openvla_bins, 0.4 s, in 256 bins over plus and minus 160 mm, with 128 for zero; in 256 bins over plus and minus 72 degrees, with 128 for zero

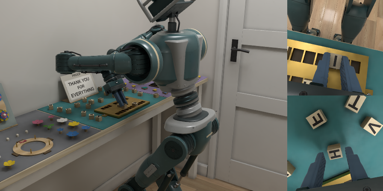R -165 -25 1902, 0 95 31, 77 -20 61, 36. L -102 39 1664, 46 89 -5, -57 25 -78, 19. Base. Camera 609, 0 -95 -31

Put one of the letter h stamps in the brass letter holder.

128 138 131 128 127 128 39 128 138 132 128 128 128 21 128 128 128
